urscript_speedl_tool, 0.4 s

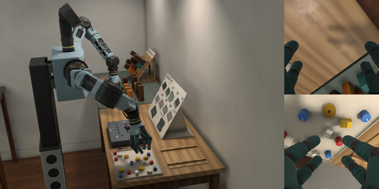R -34 820 1471, 21 95 -21, 72 0 70, 32, tips 19 -24 131, 19 24 131, -19 24 131, -19 -24 131. L -213 745 2094, 0 100 0, -82 0 57, 99, tips 19 58 131, 19 -58 131, -19 -58 131, -19 57 131. Base. Camera 902, -2 34 94, 100 4 0

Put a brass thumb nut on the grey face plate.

speedl(in_tool([0.001, 0.003, -0.001, 0.00, 0.00, 0.00]), a=5) # right
rq_move(182) # right
set_thumb([0.000, 0.000, 0.000]) # right
set_index([0.000, 0.000, 0.000]) # right
set_middle([0.000, 0.000, 0.000]) # right
set_ring([0.000, 0.000, 0.000]) # right
speedl(in_tool([-0.004, 0.001, 0.002, 0.00, 0.00, 0.00]), a=5) # left
rq_move(30) # left
set_thumb([0.000, 0.000, 0.000]) # left
set_index([0.000, 0.000, 0.000]) # left
set_middle([0.000, 0.000, 0.000]) # left
set_ring([0.000, 0.000, 0.000]) # left
set_base([-0.111, 0.180, -0.152])
